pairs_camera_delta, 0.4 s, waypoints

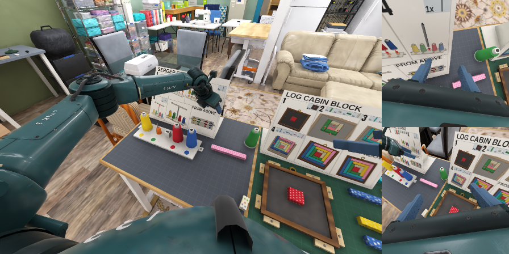R 389 29 320, -17 -5 98, 97 -16 16, 110. L 106 -90 656, 41 36 84, 66 52 -54, 62. Base. Head 12 44. Camera 568, 0 -72 -70

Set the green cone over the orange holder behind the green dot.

R: position x=+2 y=+1 z=+0 rotation rx=+0.3 ry=-0.1 rz=+0.4 | L: position x=+2 y=+0 z=-1 rotation rx=+0.1 ry=-0.1 rz=+0.1 | base forward=-11 left=-45 turn_left=-9.2 | head pan=+0.2 tilt=+0.0
